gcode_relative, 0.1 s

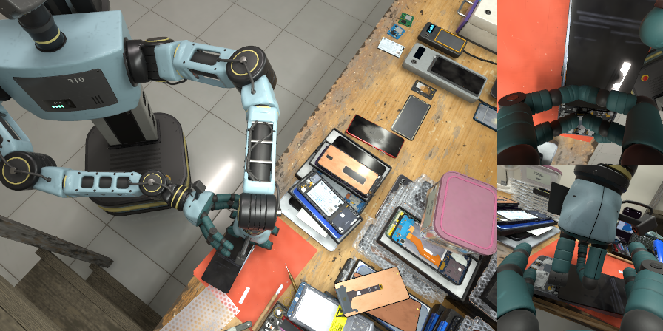R 513 367 55, 58 81 -5, 79 -54 30, 112, tips 19 -66 131, 19 66 131, -19 66 131, -19 -67 130. L 527 399 6, -2 1 -100, -52 -86 0, 0, tips 19 4 109, 19 -6 110, -19 -9 108, -19 10 109. Camera 679 323 795, -39 12 -91, 18 98 5

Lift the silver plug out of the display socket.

T2 G91 G1 X0.2 Y-0.1 Z1.5 A0.2 B0.3 C0.0 S0.0
